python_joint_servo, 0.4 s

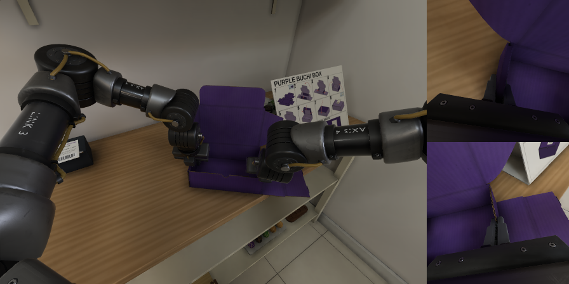R joints 107 -7 -119 93 -53 -28 -7, 618 67 45, 67 19 -71, 27 -96 0, 2. L joints 110 36 -119 114 -68 -19 1, 571 293 27, 43 12 -90, 28 -96 0, 9. Torso joints 654. Base. Head 23 37. Camera 128 33 504, 73 31 -60, 39 -92 0
right.servo_j([1.876, -0.123, -2.081, 1.616, -0.926, -0.491, -0.117])
right.gripper.move(0.002)
left.servo_j([1.911, 0.631, -2.082, 1.986, -1.192, -0.326, 0.020])
left.gripper.move(0.009)
torso.move(0.654)
base.move(0.000, 0.000, 0.000)
head.move(0.403, 0.651)

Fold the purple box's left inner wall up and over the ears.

right.servo_j([1.876, -0.125, -2.080, 1.609, -0.927, -0.480, -0.121])
right.gripper.move(0.020)
left.servo_j([1.910, 0.630, -2.085, 1.995, -1.195, -0.349, 0.029])
left.gripper.move(0.007)
torso.move(0.653)
